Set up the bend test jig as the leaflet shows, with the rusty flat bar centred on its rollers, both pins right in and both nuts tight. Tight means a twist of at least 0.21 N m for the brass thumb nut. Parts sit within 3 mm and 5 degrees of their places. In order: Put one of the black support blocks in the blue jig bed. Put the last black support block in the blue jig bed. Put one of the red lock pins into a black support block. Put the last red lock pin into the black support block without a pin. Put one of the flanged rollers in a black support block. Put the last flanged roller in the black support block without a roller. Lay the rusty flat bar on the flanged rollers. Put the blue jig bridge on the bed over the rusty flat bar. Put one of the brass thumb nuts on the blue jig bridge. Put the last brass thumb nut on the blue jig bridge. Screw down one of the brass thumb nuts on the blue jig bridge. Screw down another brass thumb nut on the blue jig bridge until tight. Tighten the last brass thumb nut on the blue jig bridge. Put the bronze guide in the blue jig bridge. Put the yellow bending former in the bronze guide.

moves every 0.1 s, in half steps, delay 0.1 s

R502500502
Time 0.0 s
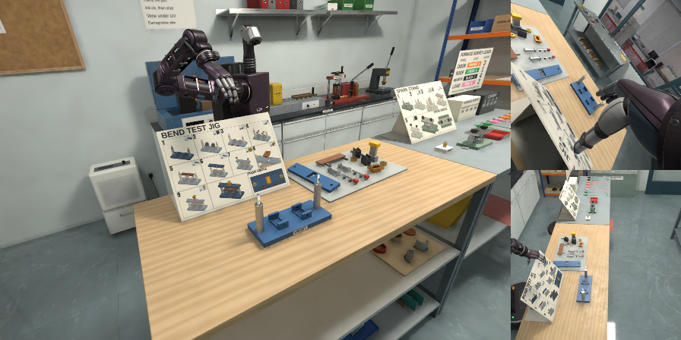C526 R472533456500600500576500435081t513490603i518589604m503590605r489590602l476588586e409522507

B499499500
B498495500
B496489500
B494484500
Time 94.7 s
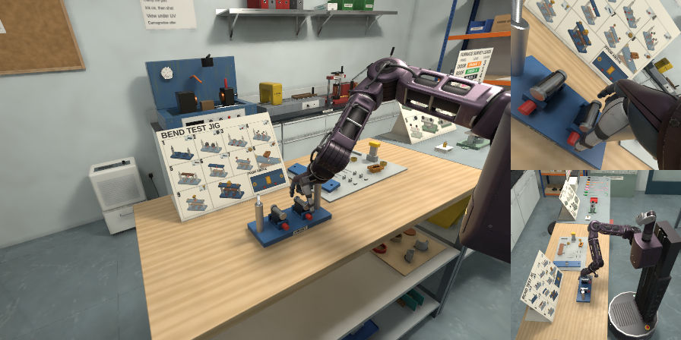C526 R528604404499600501453499588061t513490603i513589604m505537561r491534553l482533548e583522417

Rr500500502
R500488498r500500502l500500501
R500468498l500500501
R500450508t500508501i500492500l500499502e518460498
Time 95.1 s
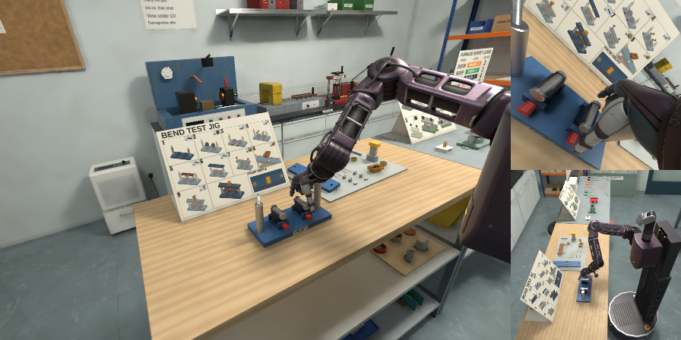C526 R528601404499600501453499588061t513489603i513588604m505537562r492534555l482533549e584520417

R500440529t500512497i500488496
R499444557t500512495i500488492
R499460586t500512488i500489487
R503480605t500509494i500496498
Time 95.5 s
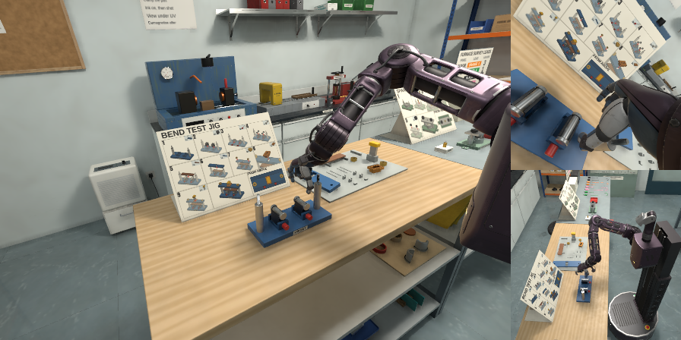C526 R528591414499600501453499588038t513504599i513573597m505537562r492534555l482532550e592514420

R511492612t500506499i500496500m500500498r500500499l501501498
R524498609t500502496i500498497m500499500r500500501l501500500e565524538
R538500605t500500498i500498497r500501500e571530539
R547500603500498500500t500503498i501497498m500500498r500501498l500500499e579540539
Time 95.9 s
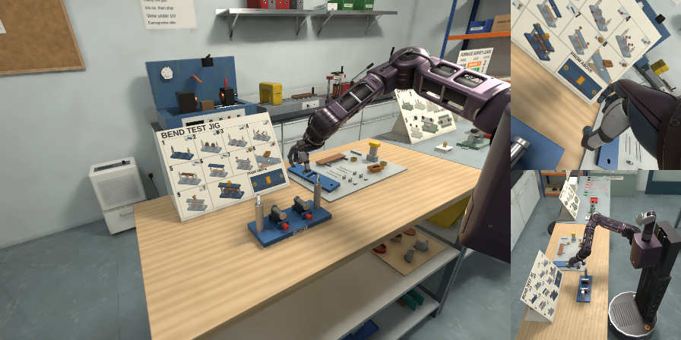C526 R532590436500600501453499588030t513509593i513568593m505536562r492534555l482532550e604518427

R553498601t500500497i500501498m500501500r500500501l500501500
R557498599t500501498i500500499r500499500
R560498596t500499498i500502498m500500502r500499501l500500501
R562498594t500501500i500499500m500500501e568530515
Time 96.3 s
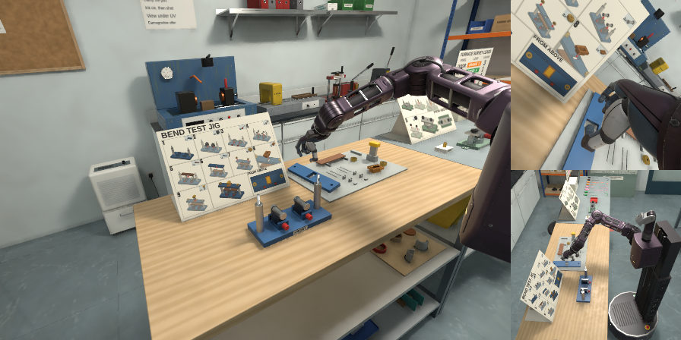C526 R543590457500600500452499588030t513510591i513569592m505537562r492534555l482533550e619524432

R566500593t500499500i500501500e566530511
R568500592t500502500i500498500m500500499l500500499e557524507
R567502590t500504499i500496499m500500497r500500498l500500498e546516503
R565504589l501500498e537514501
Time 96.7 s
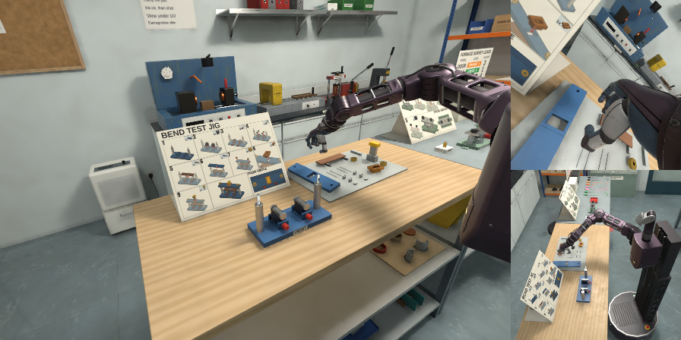C526 R556591475500600500452500588028t513512591i513567592m505537561r492533555l482533549e630528433

R565510589500498500500t500498499i500502499m500500501r500500501l500500501
R567520588
R567532586
R561546579
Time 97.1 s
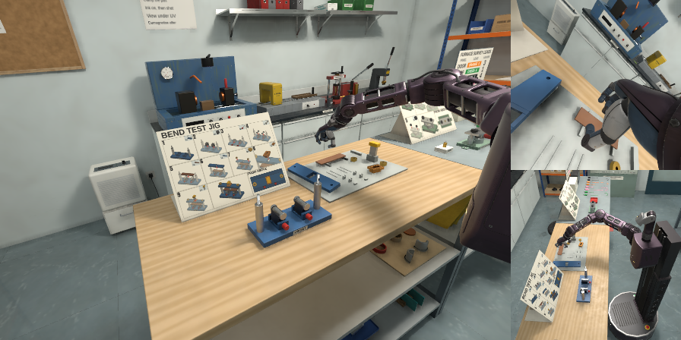C526 R569595493500600500451500587030t513510591i513569591m505537562r492533556l482533550e634534434

R551562569
R539574551
R523580532
R511572516
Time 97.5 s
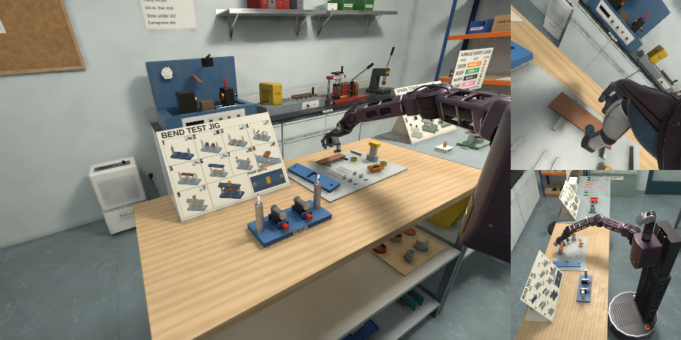C526 R578609505500600500451500587030t513510591i513569591m505537562r492533556l482533550e630545434

R503558504
R502538500
R499516496
hold
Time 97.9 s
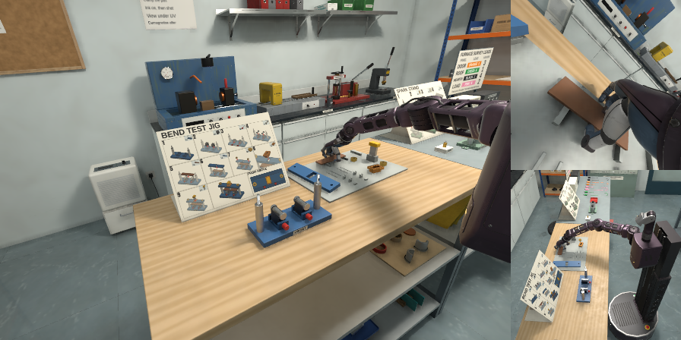C526 R578617506500600500451500587030t513510591i513569591m505537562r492533556l482533550e627550434

hold
hold
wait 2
R499494496500500498500t500503500i500495501
Rt500505500
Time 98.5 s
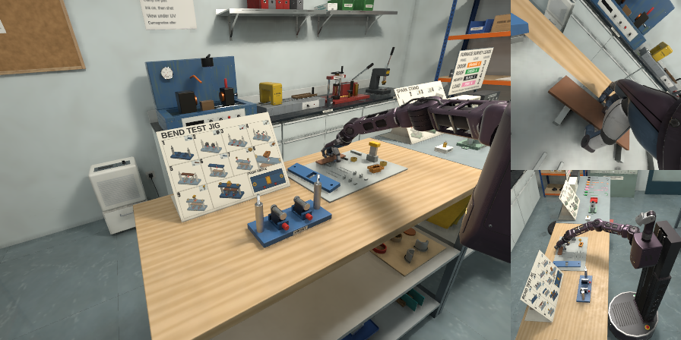C526 R578617505500600500451500587030t513510591i513568591m505537562r492533556l482533550e627550434

Ri500495500
Rt500500499i501495500
Rt500498500i501495500
Rt500498500i501495500
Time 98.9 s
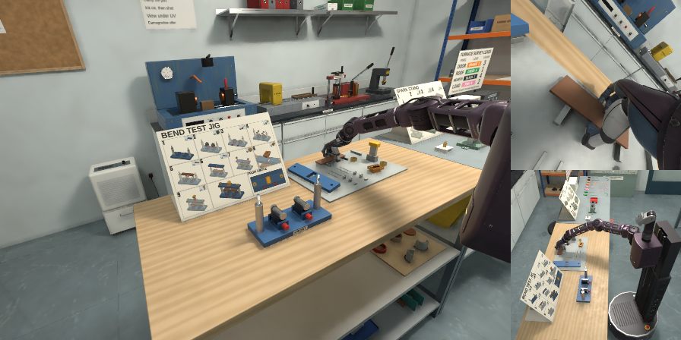C526 R578617505500600500451500587024t513512590i514562592m505537562r492533556l482533550e627550434

R499496496t500503500i500497499
R499484496t500511498i501491496m500500498r500500498l501500498e502484500
R499468496t501518496i502485493m500500497
R494448489t502519495i503483492r500500497
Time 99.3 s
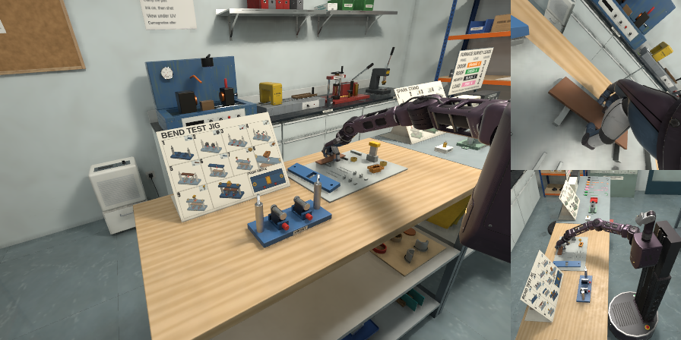C526 R578615506500600500451500587021t513514591i514560591m505537561r492533554l482533549e627548434

R483436479t502518495i503482492m500500497l501500498
R463432461502500502500t503520494r500500498
R443436442m500500497r500500498l500500498
R430448428502500502500r500500498l500500498
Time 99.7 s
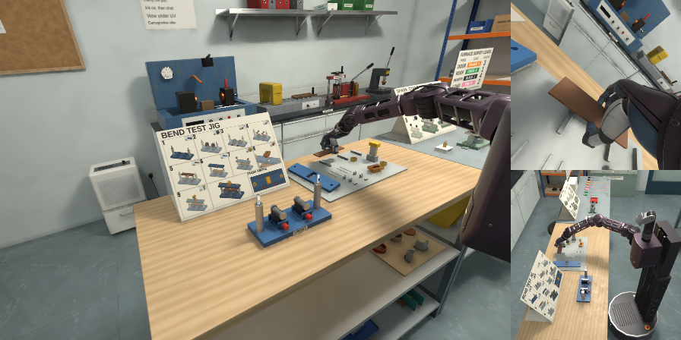C526 R572603499500600501451499587020t513515591i514559591m505537558r492533552l483533547e630539434

R425460421e483458497
R420472418502500502500m500500498r500500498l500500498
R418476417
R420482418502500502500
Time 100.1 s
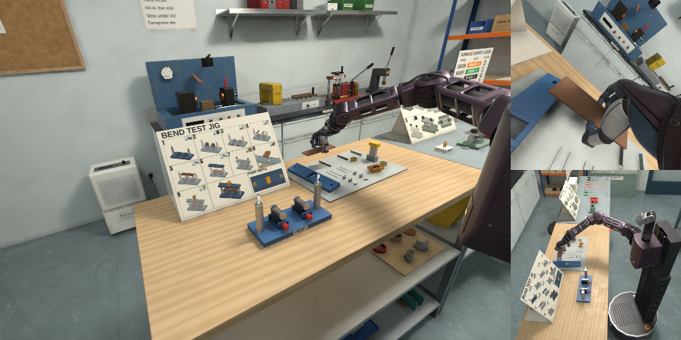C526 R556597484499600503451497587020t514515591i514559591m505537555r492533550l482533545e626532434

R420484416503500504500t501519493m500500498r500501498l500501499
R420488416e445486493
R420490416e441488490
R421490414500500502500e436488487
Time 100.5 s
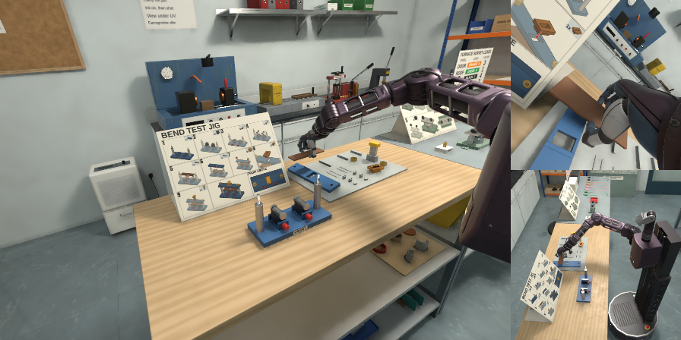C526 R540595468497600504452495587020t513516591i514560591m505537553r492534548l482534544e615529432

R423490412502500502500e438492484
R426490409503500504500i504481491m500501499r499501499l500501499e435490481
R430490408e432492477
R435490403502500502500e436492474
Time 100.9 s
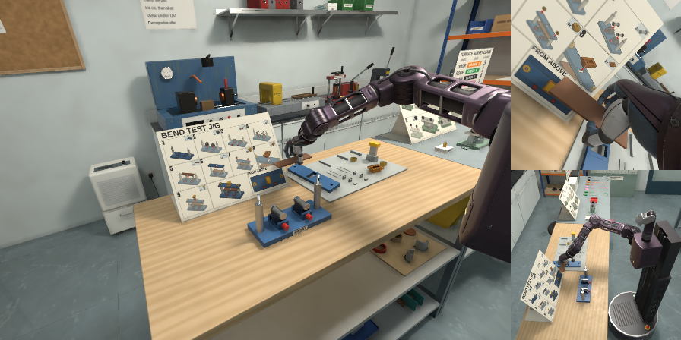C526 R525594451496600505452493587020t513516591i517560592m505538552r491535547l482535543e603528429

R441490400502500502500e437494472
R452490393502500502500r500501500e443492471
R463490389502500502500e445490468
R481490388503500504500e453484469
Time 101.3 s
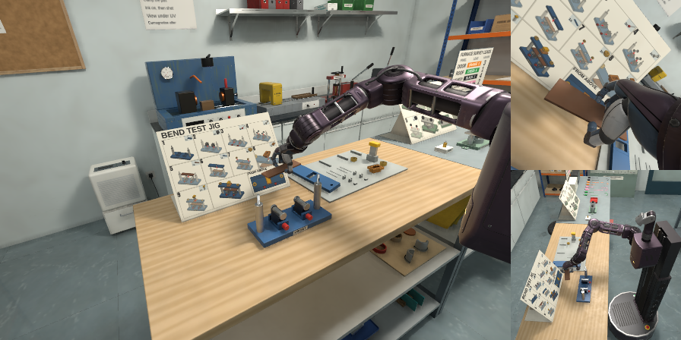C526 R515592431495600507452491587020t511516591i519560592m505538552r491535547l482535543e591526423

R497492386t505518493e456470464
R513498385502500502500e459464461
R520502390e458456453
R521516404e455470452
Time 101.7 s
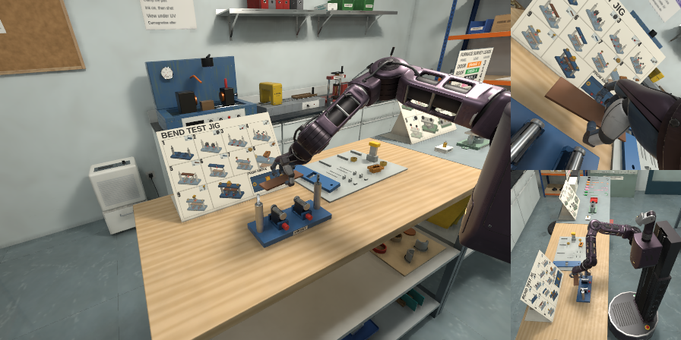C526 R516592409493599509452489587020t513516591i519560592m505538552r491536547l482535543e582520416

R517528425500502500500e458480455
R513538454e465500466
R506536478500500500500
R502524491t504518493
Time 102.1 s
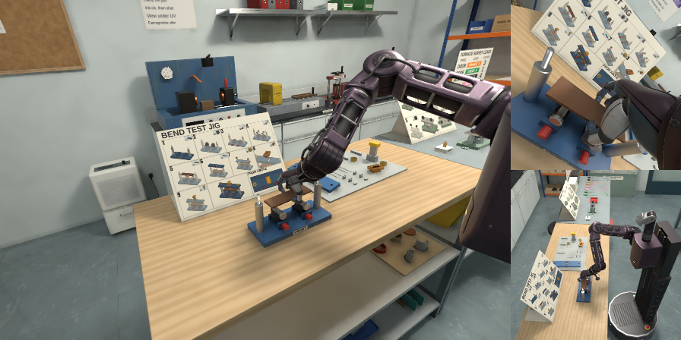C526 R518599399493599509453488588020t513516591i519560592m505538552r491536547l482535543e576518409

hold
hold
hold
hold
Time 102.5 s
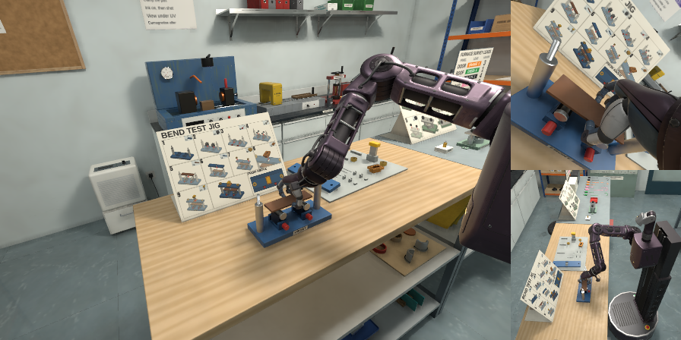C526 R518600399493599509453489587020t515516591i519560592m505538552r491536547l482535543e575519409

hold
R502496502494506493500
R505498505491512487500
R503506505
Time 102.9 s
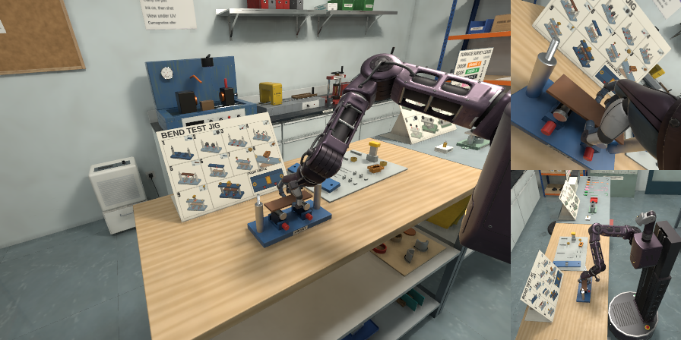C526 R519600399497600506456493589020t515516591i519560592m505538552r491536547l482535543e575519409

R502512500497504496500
R502516498
R502514498
R500512498t504518493
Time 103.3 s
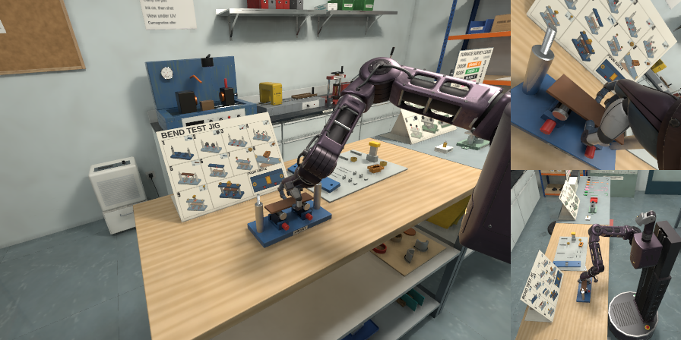C526 R519603400499600505457495590020t515516591i519560592m505538552r491536547l482535543e575522409

R500508498
hold
hold
R502500498
hold
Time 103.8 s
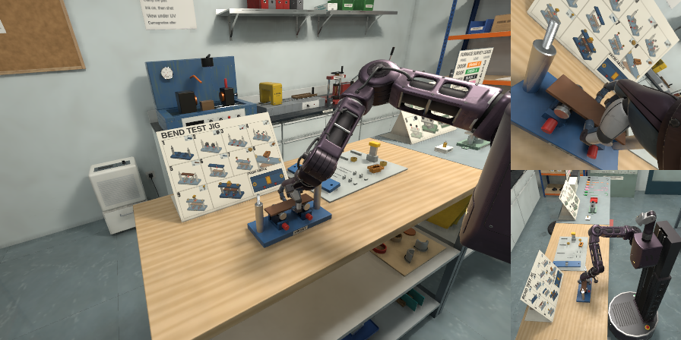C526 R519604400499600505457495590020t517516590i519560592m505538552r491536547l482535543e574523410

R501500496
R501500496
hold
R502502498
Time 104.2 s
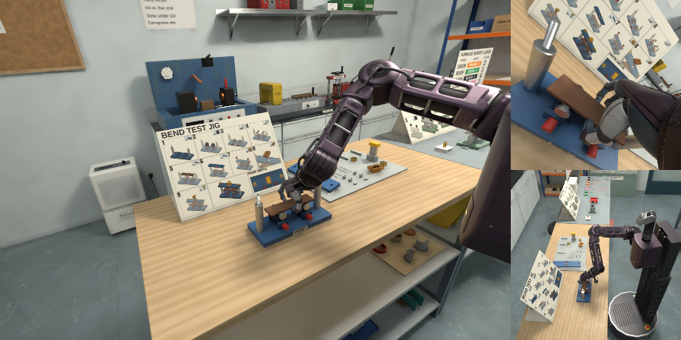C526 R519604399499600505457495590020t517516590i519560592m505538552r491536547l482535543e574523410

hold
hold
R500498498
hold
hold
hold
R500498498
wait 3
Rt501517495
R502502498t501508498i499490496
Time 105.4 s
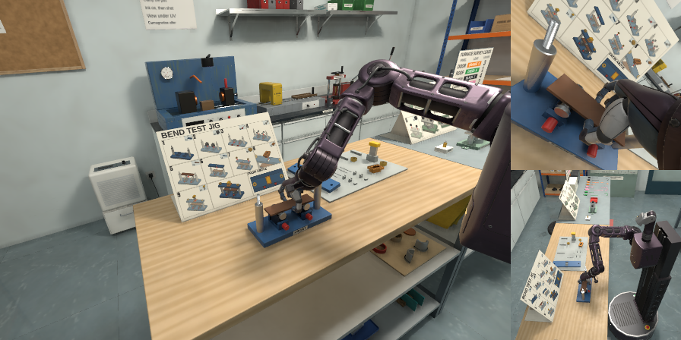C526 R519604399499600505457495590020t518516591i518560592m505538552r491536547l482535543e575523410

R502504498t500499500i500500501
Rt500498500i500502500
Rt499496500i501503500
Rt497492501i499508499m500499503r500500501l500499502
Rt496492501i496508499m500498506r500499503l500499503
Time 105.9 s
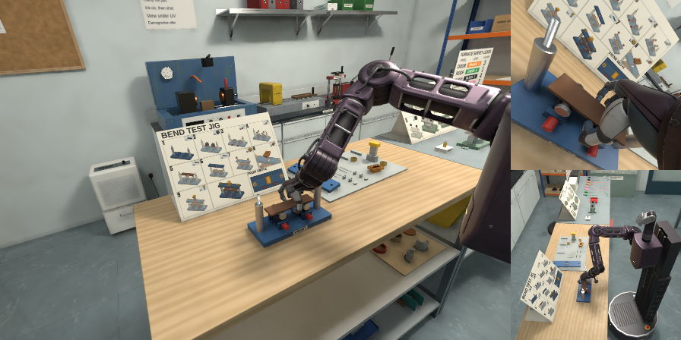C526 R520605399499600505457495590027t517512591i519565592m505538553r491536547l482535543e574523410

Rt496498500i496505499m500499507r500497504l501498503
R502496498t498501499i497501499m500499506r500499505l501499504
R500482498i498499500m500500504l500500503
R500466498i498499500m500500503r500501503l500500503
